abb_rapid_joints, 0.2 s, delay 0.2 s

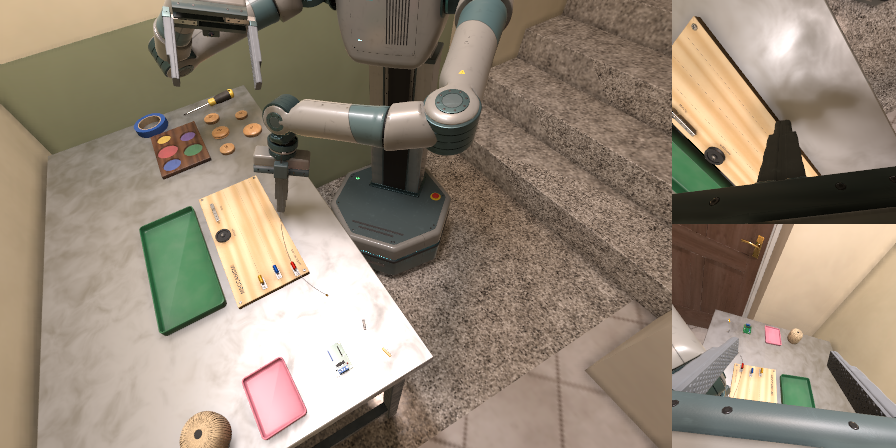R joints 72 41 -35 130 -120 87 19, 627 -139 1224, 75 47 -46, 63 -71 32, 128. L joints 80 7 -90 93 -114 80 -67, 612 -114 859, 24 -14 -96, -39 89 -23, 0. Torso joints 678. Camera 1055 316 1529, -52 -32 -79, -40 91 -10
T_ROB_R: MoveAbsJ [72.2,41.0,-35.5,130.3,-119.8,86.9,19.0], vmax, fine, tool0;
T_ROB_R: g_MoveTo 128.0;
T_ROB_L: MoveAbsJ [80.0,6.8,-90.3,92.8,-113.7,79.7,-67.5], vmax, fine, tool0;
T_ROB_L: g_MoveTo 0.0;
Set_torso [678.2];

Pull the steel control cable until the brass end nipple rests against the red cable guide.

T_ROB_L: MoveAbsJ [80.9,7.9,-93.9,104.1,-114.4,79.5,-76.7], vmax, fine, tool0;
